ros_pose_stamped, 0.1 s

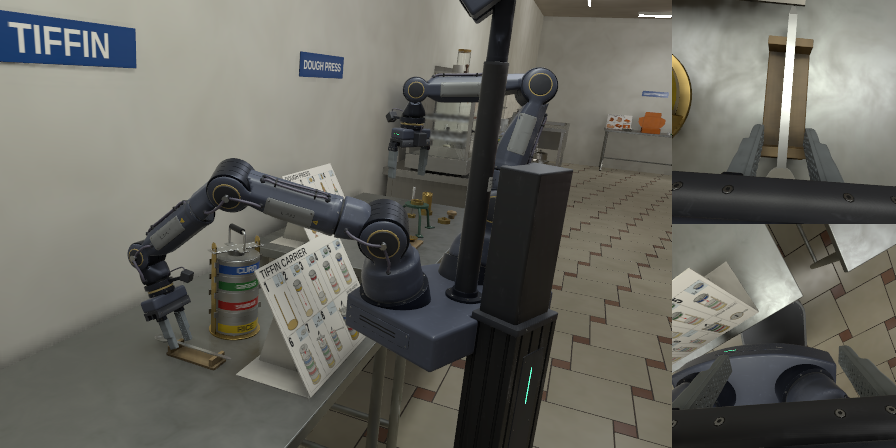R 281 -100 433, 0 0 -100, 0 -100 0, 110. L 407 512 37, -39 -19 -90, -43 90 0, 40. Base. Camera -731 1037 684, 72 -64 -26, -64 -76 7
right_pose: {position: {x: 0.2807, y: -0.1004, z: 0.4327}, orientation: {x: 1.000, y: 0.000, z: -0.001, w: 0.001}}
right_gripper: {position: 0.1100}
left_pose: {position: {x: 0.4067, y: 0.5122, z: 0.0374}, orientation: {x: 0.213, y: -0.952, z: 0.050, w: 0.215}}
left_gripper: {position: 0.0400}
base: {forward: 0.0000, left: 0.0000, turn_left: 0.000}

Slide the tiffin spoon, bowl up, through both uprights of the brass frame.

right_pose: {position: {x: 0.2807, y: -0.1004, z: 0.4327}, orientation: {x: 1.000, y: 0.000, z: -0.002, w: 0.001}}
left_pose: {position: {x: 0.4067, y: 0.5121, z: 0.0376}, orientation: {x: 0.213, y: -0.952, z: 0.050, w: 0.215}}
left_gripper: {position: 0.0360}
base: {forward: 0.0000, left: 0.0001, turn_left: 0.000}
